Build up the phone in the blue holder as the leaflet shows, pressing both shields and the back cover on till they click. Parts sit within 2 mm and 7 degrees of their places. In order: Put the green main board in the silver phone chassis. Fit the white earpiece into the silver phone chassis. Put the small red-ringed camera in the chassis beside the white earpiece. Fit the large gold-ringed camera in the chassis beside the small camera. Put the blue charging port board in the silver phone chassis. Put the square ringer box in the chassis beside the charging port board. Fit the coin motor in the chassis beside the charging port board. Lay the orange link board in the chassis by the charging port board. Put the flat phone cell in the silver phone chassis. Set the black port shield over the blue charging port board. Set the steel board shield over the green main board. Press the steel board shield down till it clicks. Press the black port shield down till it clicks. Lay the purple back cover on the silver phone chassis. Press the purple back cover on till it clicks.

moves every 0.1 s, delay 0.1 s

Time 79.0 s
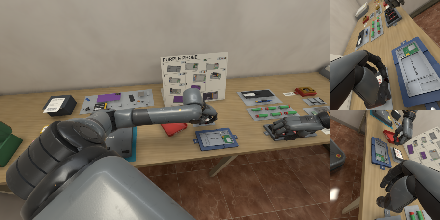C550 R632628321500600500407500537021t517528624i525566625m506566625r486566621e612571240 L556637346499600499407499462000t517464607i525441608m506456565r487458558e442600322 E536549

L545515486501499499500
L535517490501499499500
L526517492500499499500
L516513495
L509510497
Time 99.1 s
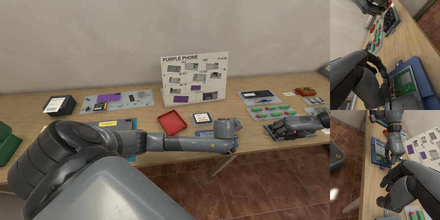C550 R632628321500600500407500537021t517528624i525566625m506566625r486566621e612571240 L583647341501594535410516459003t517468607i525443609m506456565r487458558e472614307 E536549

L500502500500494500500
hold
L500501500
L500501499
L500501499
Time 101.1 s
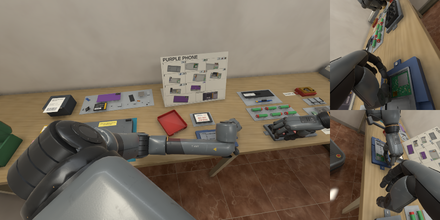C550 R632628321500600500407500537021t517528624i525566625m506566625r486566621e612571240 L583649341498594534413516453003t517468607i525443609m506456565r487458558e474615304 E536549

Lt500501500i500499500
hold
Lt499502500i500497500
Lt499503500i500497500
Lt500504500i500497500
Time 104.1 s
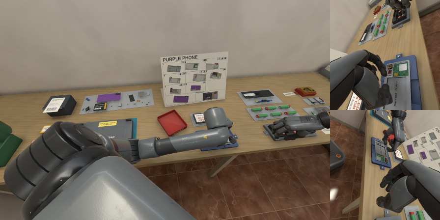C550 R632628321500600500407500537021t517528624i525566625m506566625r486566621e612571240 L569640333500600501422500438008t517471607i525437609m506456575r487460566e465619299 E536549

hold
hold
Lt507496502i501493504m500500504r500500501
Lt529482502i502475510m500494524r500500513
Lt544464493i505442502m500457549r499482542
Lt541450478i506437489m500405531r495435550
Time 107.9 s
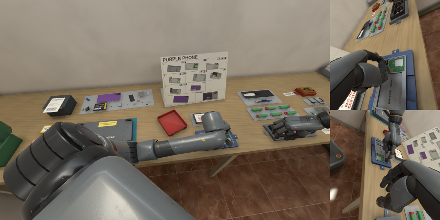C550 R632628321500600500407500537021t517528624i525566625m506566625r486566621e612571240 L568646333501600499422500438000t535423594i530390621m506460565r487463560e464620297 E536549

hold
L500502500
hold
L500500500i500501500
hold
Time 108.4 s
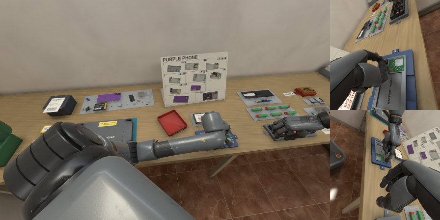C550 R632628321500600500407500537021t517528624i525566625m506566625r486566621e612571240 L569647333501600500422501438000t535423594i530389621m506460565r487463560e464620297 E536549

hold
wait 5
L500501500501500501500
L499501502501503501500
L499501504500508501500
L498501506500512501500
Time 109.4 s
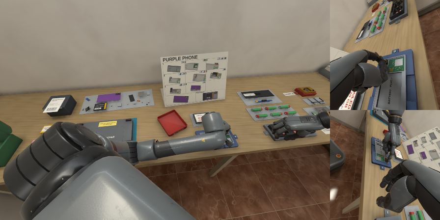C550 R632628321500600500407500537021t517528624i525566625m506566625r486566621e612571240 L568647333500600501420500440000t535423594i530390620m506460565r487463560e463619299 E536549

L499501507500513500500
L499501508500514500500i500502501
L499500508500514501500
L500500507500513501500
L500501506499511501500
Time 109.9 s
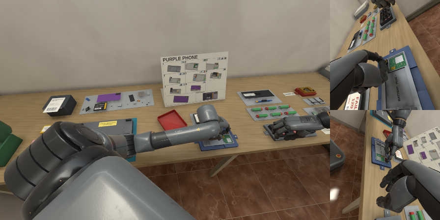C550 R632628321500600500407500537021t517528624i525566625m506566625r486566621e612571240 L568647337500600501408500460000t535423594i529390621m506460565r487463560e460616304 E536549

L500501503499507500500
L499501501500503500500
Li500500501
L498500499
L498501499i500501500
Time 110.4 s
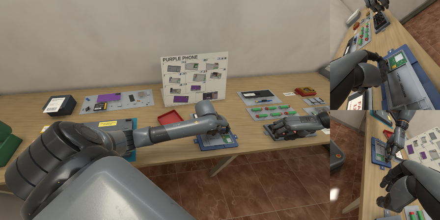C550 R632628321500600500407500537021t517528624i525566625m506566625r486566621e612571240 L567647339500600501404501471000t535423594i530390621m506460565r487463560e459614308 E536549

L498501499i500503500
Li500502500
L498501500i500501500
hold
hold
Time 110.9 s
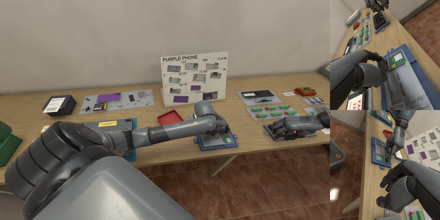C550 R632628321500600500407500537021t517528624i525566625m506566625r486566621e612571240 L566647338500600500404501471000t535423594i530390620m506460565r487463560e458615307 E536549

hold
L500498500
L500496500i500502501
L500493500
L500490500i500499500
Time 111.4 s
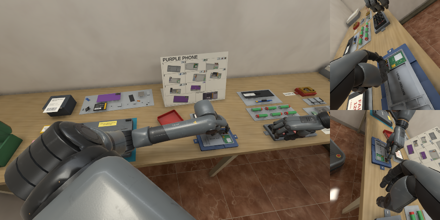C550 R632628321500600500407500537021t517528624i525566625m506566625r486566621e612571240 L566646338500600500404500471000t535423594i529391621m506460565r487463560e458615307 E536549

L500487500i500499500
L500486500
L500488500
L500491500
L500495500
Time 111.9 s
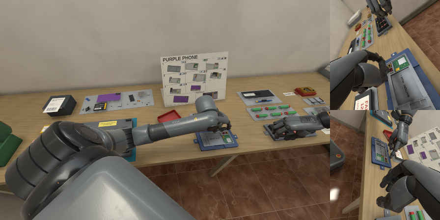C550 R632628321500600500407500537021t517528624i525566625m506566625r486566621e612571240 L566640338500600500404500471000t535423594i530390621m506460565r487463560e459614309 E536549

hold
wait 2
Lt500502502
Lt499516515i500501501m500500502
Lt493547530i500503502m500499505r500499502
Lt488573527i500504502m500498507r500498504
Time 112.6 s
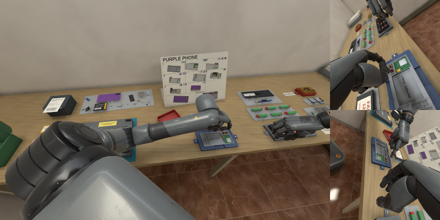C550 R632628321500600500407500537021t517528624i525566625m506566625r486566621e612571240 L566638338500600500404500471000t535426598i530390621m506460565r487463560e459613309 E536549

Lt486567514i500504502r500499504
Lt487549499m500498505r500499504
Lm500498504r500498504
hold
Lm500499501
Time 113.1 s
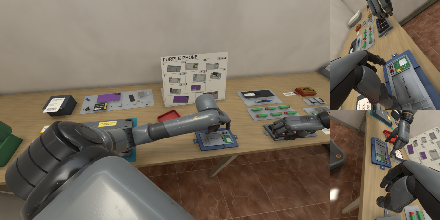C550 R632628321500600500407500537021t517528624i525566625m506566625r486566621e612571240 L566638338500600500404500471067t518509623i529394624m506457574r487461565e459613309 E536549

L496498501500499500500t499492501i499505501
L489494503500498500500t500489501i499511501
L480493506500495500500t500488501i499511501
L471494509500493500500t500490497i499512496
L462495513500491500500t500489491i499512491
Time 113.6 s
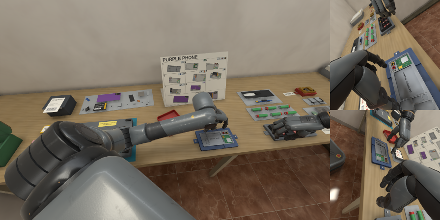C550 R632628321500600500407500537021t517528624i525566625m506566625r486566621e612571240 L561637340500600500406500467055t517501623i528405625m506456575r487459567e456614309 E536549

L453497516500488500500t500487485i499513486
L446499518500485501500t500489487i499511488
L442500519500483501500t500493495i500505496
L441500519499481500500t500499500i500502499m500500499r500500499
L441500520500480501500t500500499i500500499m500500501r500501500
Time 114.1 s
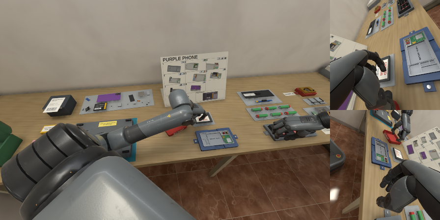C550 R632628321500600500407500537021t517528624i525566625m506566625r486566621e612571240 L535635348500600501417500445028t517484609i527424610m506456575r487459567e436614301 E536549

L441500520500480501500t500499498i500502498m500500501
L441500520500479501500t500498498m500500501
L441500520500477501500t500497499i500503499
L441500520500477501500m500500499r500499499
L441500520500477500500r500499500
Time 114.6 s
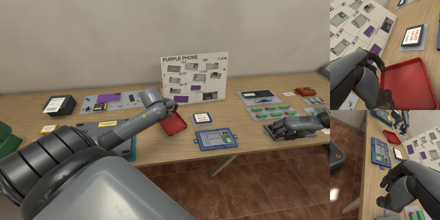C550 R632628321500600500407500537021t517528624i525566625m506566625r486566621e612571240 L502635359500600500445500417025t517482608i526426609m506456576r487460567e419612286 E536549

L440500521500476500500i500502500r500500499
L441501520500476501500i500500501r500500501
L440501520500475501500
L440501520500475501500i500499500
L440500521500475501500
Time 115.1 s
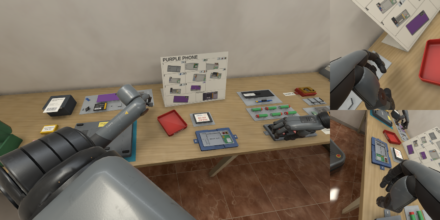C550 R632628321500600500407500537021t517528624i525566625m506566625r486566621e612571240 L465635371500600500492500400022t517480608i526427609m506456575r487460567e414611274 E536549

L441501520500476501500
L441501520500476501500r500500499
L441501520500476501500e500499508
L440500521500476500500e499497512
L441500521500477500500t500504500i501496500e500497515
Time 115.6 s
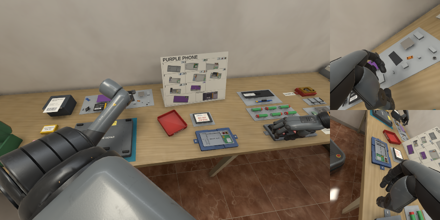C550 R632628321500600500407500537021t517528624i525566625m506566625r486566621e612571240 L435635381500600499533500406023t517480608i526427609m506456575r487460567e415611275 E536549

L441501520500478501500
L441500521501479501500
L441500521501480501500
L441502521500480501500
L441504521500481501500e497486528
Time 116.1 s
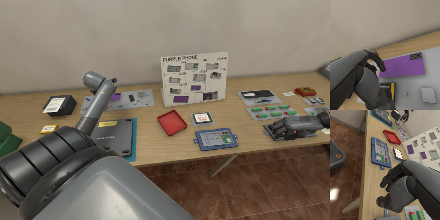C550 R632628321500600500407500537021t517528624i525566625m506566625r486566621e612571240 L402635391500600500568500427028t517484608i527423609m506456575r487460566e415609285 E536549

L444508520500483501500e497484527
L449513518501485501500
L458516515501489501500
L467518512500491501500
L477517509500493500500
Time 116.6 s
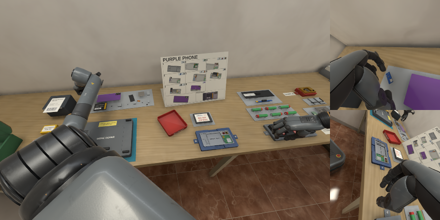C550 R632628321500600500407500537021t517528624i525566625m506566625r486566621e612571240 L373640401500600500587500451028t517484608i527423609m506456575r487460566e415601300 E536549

L486513506501496500500
L492508503501498501500
hold
hold
hold
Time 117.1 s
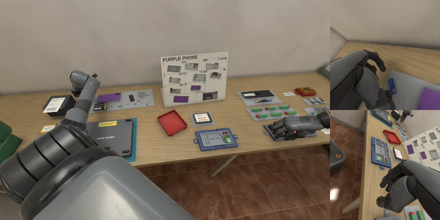C550 R632628321500600500407500537021t517528624i525566625m506566625r486566621e612571240 L365646403500600500591500458028t517484608i527423609m506456575r487460566e416598306 E536549

hold
L501505500
L502513498500501500500
L502515498
L500511499500501500500
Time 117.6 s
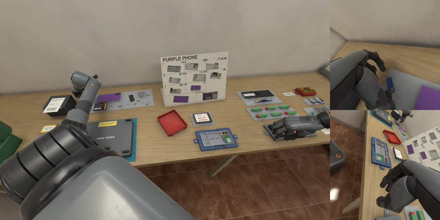C550 R632628321500600500407500537021t517528624i525566625m506566625r486566621e612571240 L366648403500600500590500457028t517484608i527423609m506456575r487460566e417599306 E536549

L500507500
L500506500
L500505500
L500505499
L500504499
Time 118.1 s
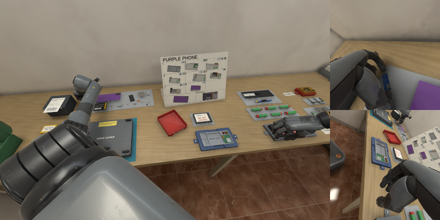C550 R632628321500600500407500537021t517528624i525566625m506566625r486566621e612571240 L365652403499600500590501456028t517484607i527423609m506456575r487460566e417600306 E536549

hold
Lt500495500i500505500
hold
hold
Lt500497500i500505500
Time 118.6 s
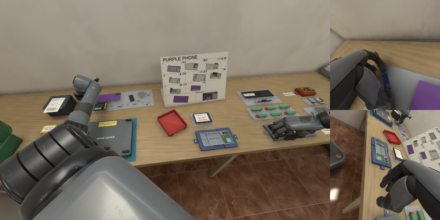C550 R632628321500600500407500537021t517528624i525566625m506566625r486566621e612571240 L366652403500600500590501456025t517482607i527425609m506456575r487460566e417600306 E536549

hold
Lt500497500i500505500
Li500504500
Lt500497500i500504500
Lt500496501i500504501
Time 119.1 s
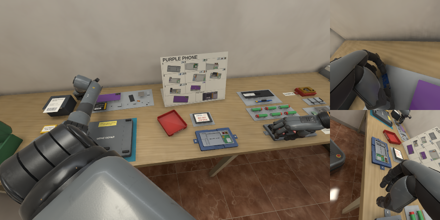C550 R632628321500600500407500537021t517528624i525566625m506566625r486566621e612571240 L366652403500600500590501456019t517479607i526431608m506456575r487460566e417600306 E536549

Lt500499500i500501500
L499504500t501497499i500503498m500500498r500500498
Li500503498m500500497r500500497
Lt500496499i499505498m500500497r500500497
Lm500500497r500500497
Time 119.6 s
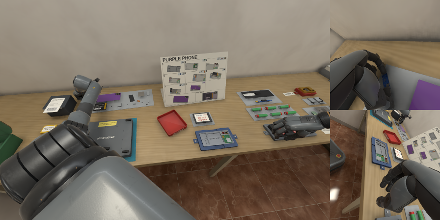C550 R632628321500600500407500537021t517528624i525566625m506566625r486566621e612571240 L366652403500600500590500456018t517478607i526431609m506456572r487460564e417600306 E536549

hold
Li500505499m500500497r500500497
hold
L499501500m500500497r500500497
hold
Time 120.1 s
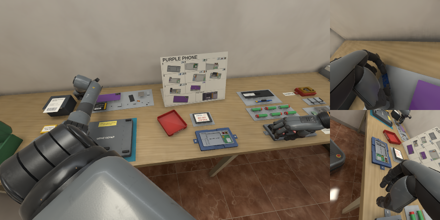C550 R632628321500600500407500537021t517528624i525566625m506566625r486566621e612571240 L366652403500600500590500456018t517478608i526431609m506456568r487460560e417600306 E536549

L499499499m500500497r500499498
L500498499
L500495500
L500491500
L505488498500502500500
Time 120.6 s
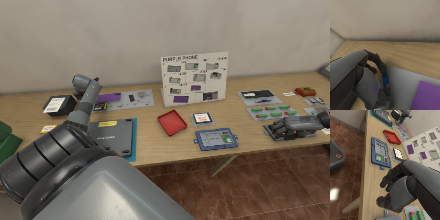C550 R632628321500600500407500537021t517528624i525566625m506566625r486566621e612571240 L366650403500600500590500456018t517478608i526431609m506456565r487459558e417599305 E536549

L513485494500506500500
L522482490500511499500
L530479486500515499500
L539479483500519500500
L548482480499524500500
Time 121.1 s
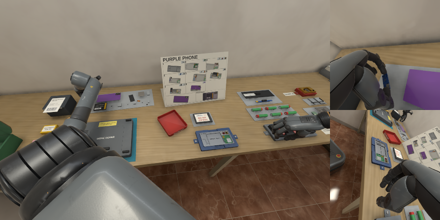C550 R632628321500600500407500537021t517528624i525566625m506566625r486566621e612571240 L377641398500600501580500440018t517478608i526431609m506456565r487459558e414603296 E536549

L554487477499528499500e491507463
L555493476500531499500
L556497476500532499500
L555499477499533499500
L554500478499533499500
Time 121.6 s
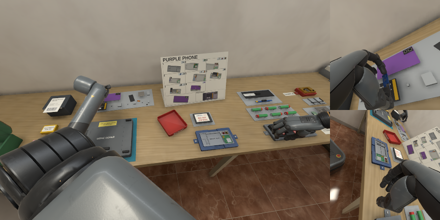C550 R632628321500600500407500537021t517528624i525566625m506566625r486566621e612571240 L407636386500600500536501407018t517478608i526431609m506456565r487459558e410607276 E536549

L552501478499533499500
L551501479499534499500
L549500479500534499500
L549500479500533499500
L548500480499533499500
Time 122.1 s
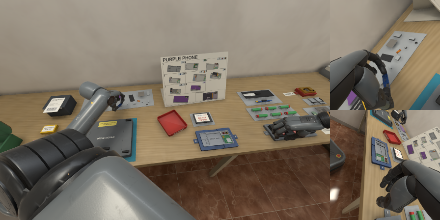C550 R632628321500600500407500537021t517528624i525566625m506566625r486566621e612571240 L434636374499600500474500403018t517478608i526431609m506456565r487459558e405604266 E536549

L547500481499534499500
L546501481500533499500
L547501481500533499500
L547500481499533499500
L546500481499533499500
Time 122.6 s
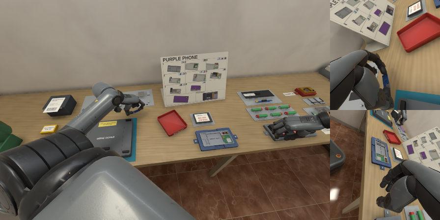C550 R632628321500600500407500537021t517528624i525566625m506566625r486566621e612571240 L460636364499600500423500437018t517478608i526431609m506456565r487459558e401598270 E536549

L546500480500534499500
L546500480500533499500
L547500480499533499500
L548500480499533499500
L548500481500533499500
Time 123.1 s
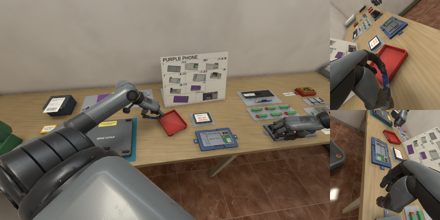C550 R632628321500600500407500537021t517528624i525566625m506566625r486566621e612571240 L486636353500600500400500495018t517478608i526431609m506456565r487459558e402596287 E536549

L549500480500533499500
L550499479500532500500
L552499478500533500500t502497499m500499500r500499500
L554499477500533499500e550509537
L555500477500531499500e556510531
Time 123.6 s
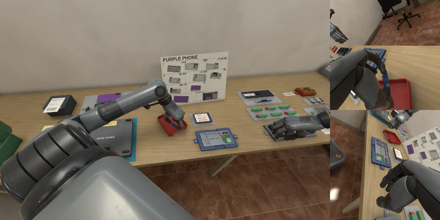C550 R632628321500600500407500537021t517528624i525566625m506566625r486566621e612571240 L514636342500600500417500555018t517478608i526431609m506456565r487458558e418597310 E536549

L556502477500530499500
L552506478500527499500
L548511479500523500500
L540515483500519500500
L531516487500515499500
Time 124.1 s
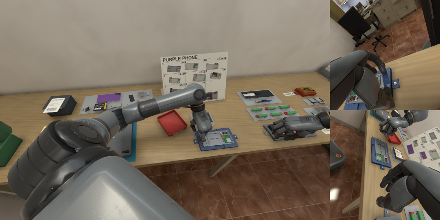C550 R632628321500600500407500537021t517528624i525566625m506566625r486566621e612571240 L544641329499600499458500591018t518478608i526431609m506455565r487458558e455600324 E536549

L521514491500510499500
L513511494501506499500
L507507497501503499500
L503505499
L501503500500500500500
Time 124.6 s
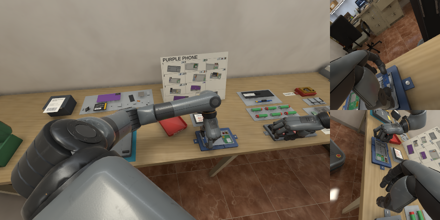C550 R632628321500600500407500537021t517528624i525566625m506566625r486566621e612571240 L552646326500600500469500595018t518478608i526431609m506455565r487458558e464601324 E536549

hold
hold
L500500499500501500500
L500502498500504500500
L501503498500506500500
L501503498500504500500t500497499
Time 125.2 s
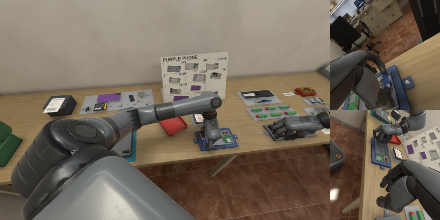C550 R632628321500600500407500537021t517528624i525566625m506566625r486566621e612571240 L552647326500600500472500596018t518478608i526431609m506455565r487458558e465601324 E536549

L500503499
hold
L500501500
L500501500
L500501500
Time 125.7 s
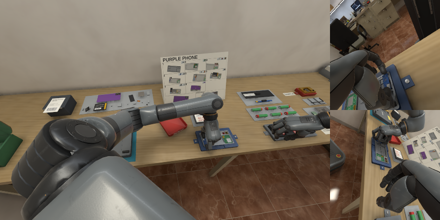C550 R632628321500600500407500537021t517528624i525566625m506566625r486566621e612571240 L552649325500600500475500597018t518478608i526431609m506455565r487458558e466601324 E536549

hold
L500501500
hold
L500501500
L500501500
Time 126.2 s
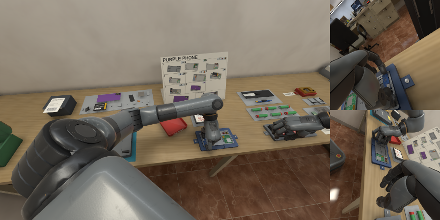C550 R632628321500600500407500537021t517528624i525566625m506566625r486566621e612571240 L552649325500600500475500597018t518478608i526431609m506455565r487458558e466601323 E536549

L499502500
L500500500
hold
hold
hold
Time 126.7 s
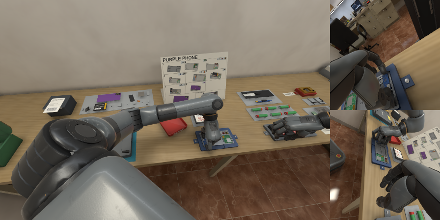C550 R632628321500600500407500537021t517528624i525566625m506566625r486566621e612571240 L552649325500600500475500597019t518478608i526431609m506455565r487458558e466601323 E536549

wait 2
L499499500
L499498500
hold
L500499500
hold
L499500500
L499501500
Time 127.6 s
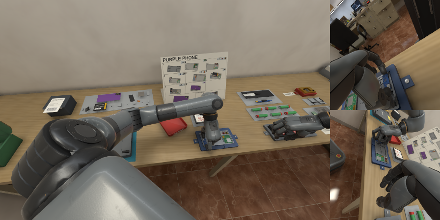C550 R632628321500600500407500537021t517528624i525566625m506566625r486566621e612571240 L552649325500600500475500597019t518478608i526431609m506455565r487458558e466601324 E536549

L500501500
hold
L500501500
hold
L500501500
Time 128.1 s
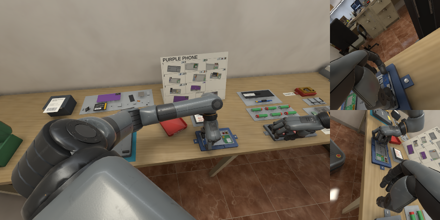C550 R632628321500600500407500537021t517528624i525566625m506566625r486566621e612571240 L552649325500600500475500597019t518478608i526431609m506455565r487458558e466601324 E536549

L500501500
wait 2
Lt500498499i500503499
Lt500499500i500501500
Lt500501500i500499500
Lt500502500i500498500
Lt500503500i500497500
Lt500504500i500496501
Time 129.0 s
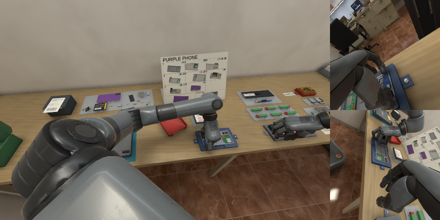C550 R632628321500600500407500537021t517528624i525566625m506566625r486566621e612571240 L552649325500600500475500597020t517479608i526431609m506455565r487458558e466601323 E536549

Lt500502500i500495501
hold
Li500495501
hold
L500500499
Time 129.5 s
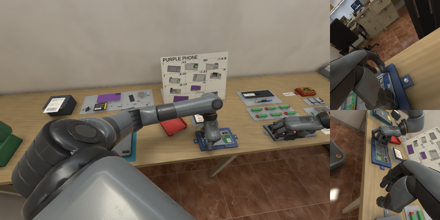C550 R632628321500600500407500537021t517528624i525566625m506566625r486566621e612571240 L552649325500600499475500597025t517482608i526427609m506455565r487458558e466601323 E536549

L500498499
L500495500
L500492501i500501500m500501505r500501504
L500492500i500502499m500501507r500502506
Lt500499499m500501507r500502506
